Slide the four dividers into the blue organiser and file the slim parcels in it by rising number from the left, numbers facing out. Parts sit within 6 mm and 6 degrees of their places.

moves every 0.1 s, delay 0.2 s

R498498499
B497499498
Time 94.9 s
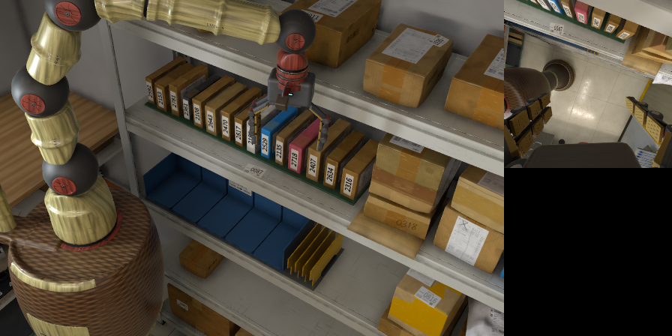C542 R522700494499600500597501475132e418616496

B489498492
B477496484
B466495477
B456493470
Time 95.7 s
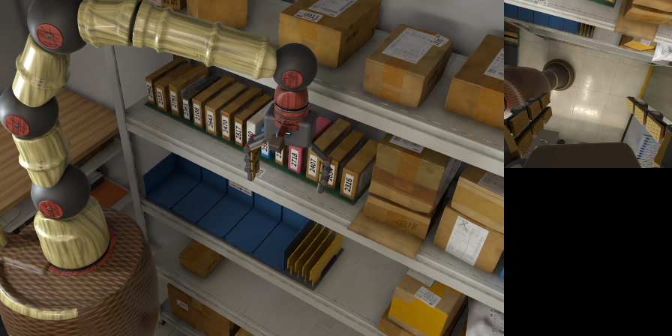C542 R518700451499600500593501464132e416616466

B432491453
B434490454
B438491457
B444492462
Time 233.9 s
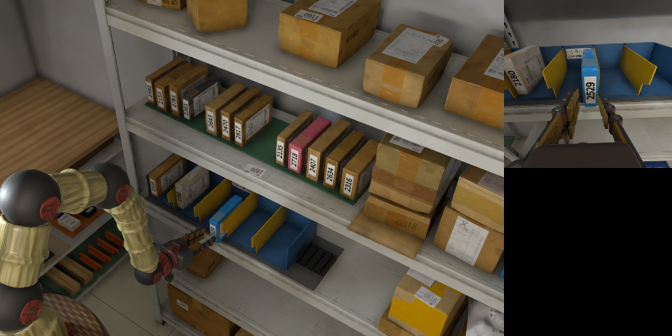C542 R464853557553535577582500443024e416725485

hold
hold
hold
hold
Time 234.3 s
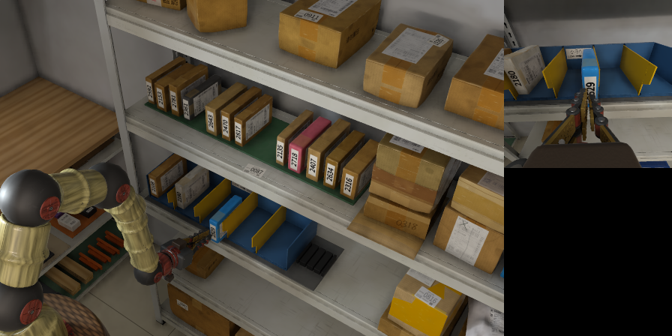C542 R464852557553535577582500443000e416725485

hold
hold
R500498498
hold
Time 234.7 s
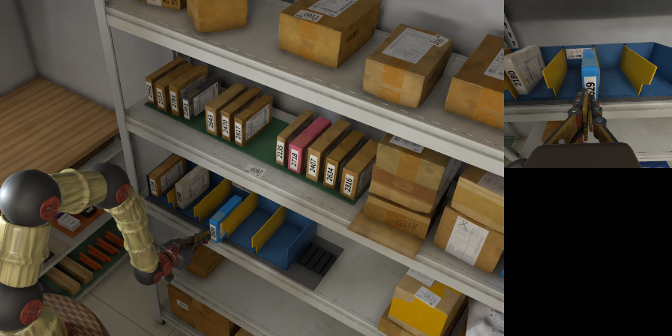C542 R464852557553535577582500443000e416725485

R500498498
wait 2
R504498505
R509498512501499500500
R513498518
R515499520
R516498521
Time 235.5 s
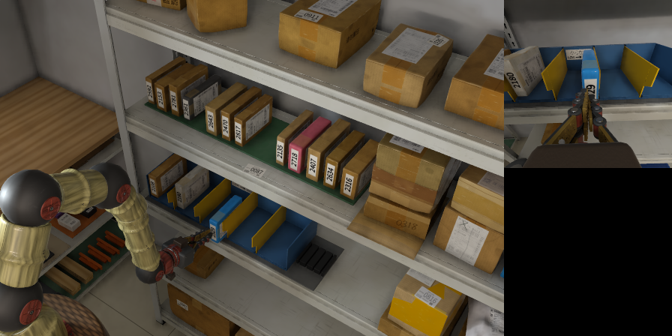C542 R467853561553535578583500444000e418727486

R514498519
R511498515
R508498511
R505498505
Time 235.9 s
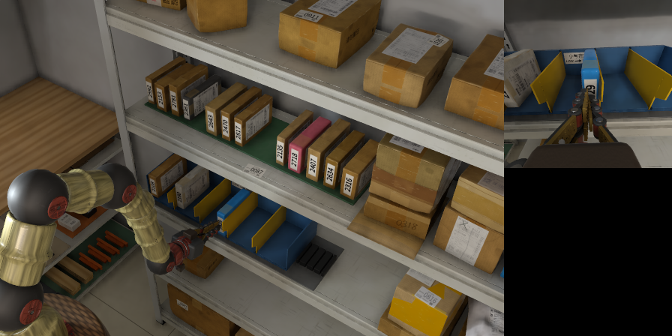C542 R473853569553535578583500444000e420729489

R501497499
R494495488
R487492478500500500534
R483484468
